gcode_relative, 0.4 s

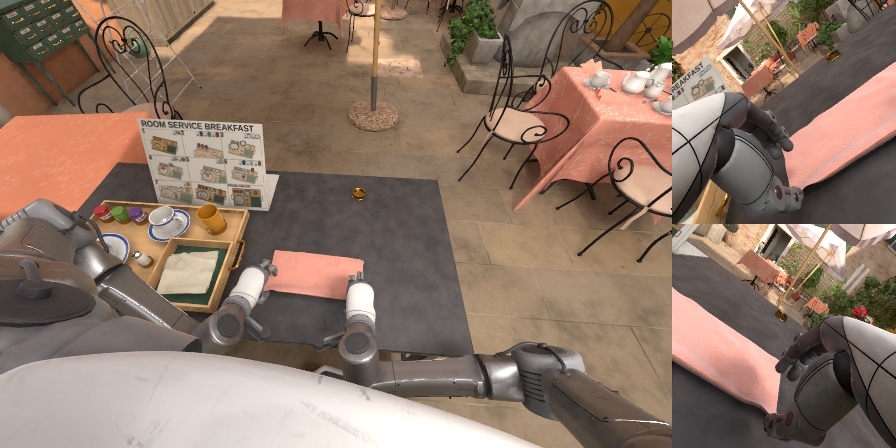R 385 34 869, 36 4 -93, 92 11 37, 47, tips 13 19 134, 26 83 135, 7 83 135, -11 43 72. L 359 279 869, 36 3 -93, -93 -8 -36, 41, tips 14 -22 134, 25 -80 135, 7 -80 135, -11 -44 71. Base. Head 14 54. Camera 123 20 1574, 56 14 -81, 25 -97 0

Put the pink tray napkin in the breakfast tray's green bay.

T1 G91 G1 X18.7 Y-28.3 Z34.6 A-1.3 B8.7 C5.5 S51.2
T2 G91 G1 X8.5 Y6.7 Z25.8 A-0.5 B7.7 C-9.4 S41.8
